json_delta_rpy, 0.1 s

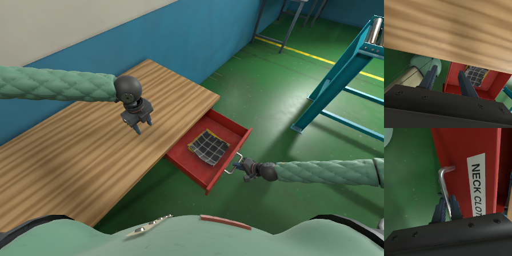R 498 -257 689, 44 55 -71, 45 56 70, 12. L 535 203 1021, 0 0 -100, 77 -63 0, 51. Base. Head 0 54. Camera 131 -3 1583, 58 0 -82, 0 -100 0

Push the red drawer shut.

{"right": {"position": {"x": 10.2, "y": 12.1, "z": -0.2}, "grip": 0.00}, "left": {"position": {"x": 0.4, "y": 0.1, "z": -0.3}}}
